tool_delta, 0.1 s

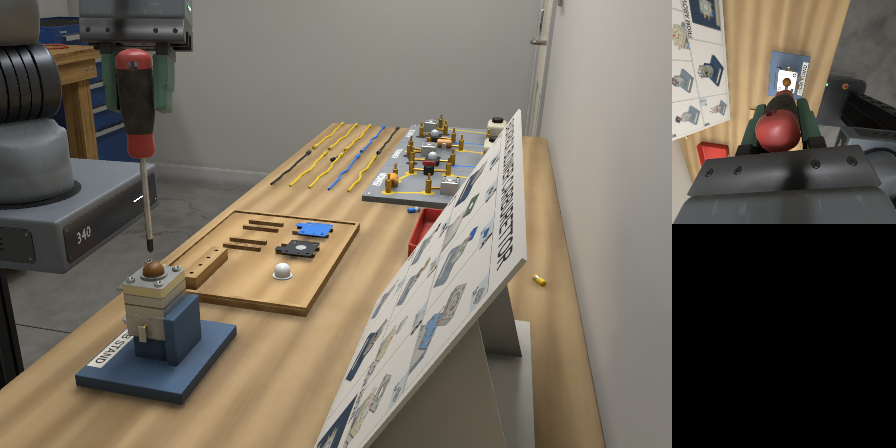R -188 115 625, 1 96 -29, -100 0 -6, 33. Base. Camera 1221, 0 36 93, 100 -1 0

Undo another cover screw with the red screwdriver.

R512490504484500555467 B500500500
